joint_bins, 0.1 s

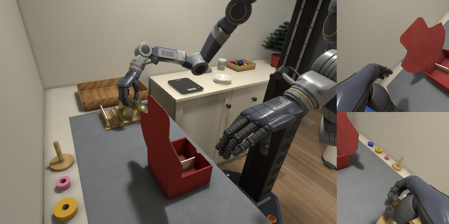R joints 48 34 -41 77 51 -70 -24, 566 -263 119, 0 24 -97, 94 32 8, 20, tips 15 29 124, 24 64 125, 7 64 125, -10 40 66, -22 39 59. L joints 60 25 -43 117 35 -83 -16, 489 277 245, 26 0 -97, -93 26 -25, 96, tips 15 12 123, 21 -106 124, 4 -106 125, -13 -107 122, -28 -104 102. Torso joints 681. Base. Camera 812 503 545, -42 -75 -51, -88 48 3

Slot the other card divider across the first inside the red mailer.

125 137 134 111 132 132 131 54 128 128 128 128 128 128 128 128 128 128 128 128 128 128 128 128 128 128 128 128 128 128 255 128 128 128 128 128 128 128 128 128 128 128 128 128 128 128 128 128 128 128
